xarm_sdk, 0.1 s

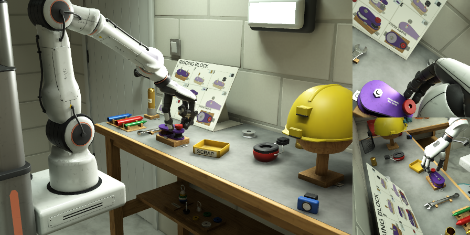R 531 30 81, -1 1 -100, 99 -16 -1, 39, tips 21 37 177, 34 96 178, 9 97 178, -14 57 94, -30 55 85. Base. Camera -511 -1127 533, 64 72 -26, 74 -67 -1
arm.set_servo_cartesian([530.9, 29.6, 80.6, -179.6, -0.4, 81.0])
arm.set_gripper_position(242)
arm.move_thumb(21.1, 36.6, 177.0)
arm.move_index(34.0, 96.3, 178.4)
arm.move_middle(8.5, 97.0, 178.0)
arm.move_ring(-14.3, 57.0, 93.7)
arm.move_little(-30.2, 55.2, 84.5)
base.move(0.0, 0.0, 0.0)

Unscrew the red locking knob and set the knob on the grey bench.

arm.set_servo_cartesian([531.1, 29.2, 81.2, -179.8, 0.4, 71.0])
arm.set_gripper_position(241)
arm.move_thumb(21.2, 36.6, 177.1)
arm.move_index(33.8, 97.2, 178.4)
arm.move_middle(8.5, 96.6, 177.9)
arm.move_ring(-14.4, 57.2, 93.0)
arm.move_little(-29.8, 54.9, 84.2)
base.move(-0.1, -0.1, 0.0)
